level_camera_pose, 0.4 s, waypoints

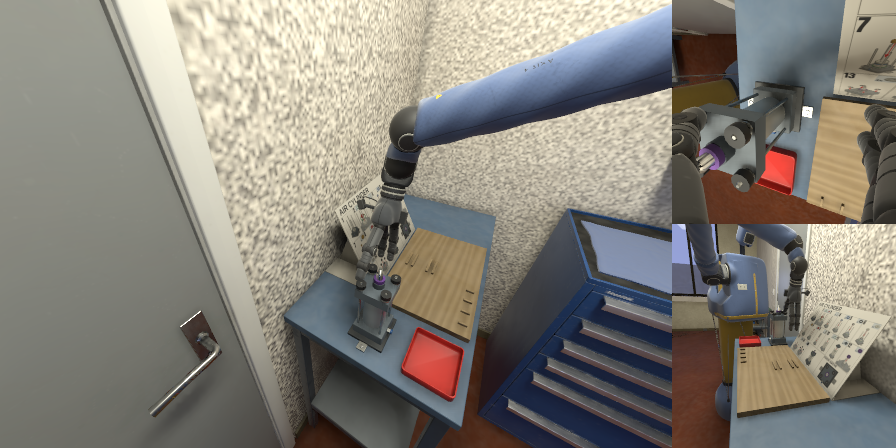R 105 448 487, -19 94 -29, 51 35 79, 152, tips 0 -90 177, 15 91 178, -15 91 178. Base. Camera 619, 0 56 83, 100 0 0
R526612372481594471551535579152t500500500i500500500m500500500 B500500500

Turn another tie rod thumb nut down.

R530612367482594472551534579152t500504502
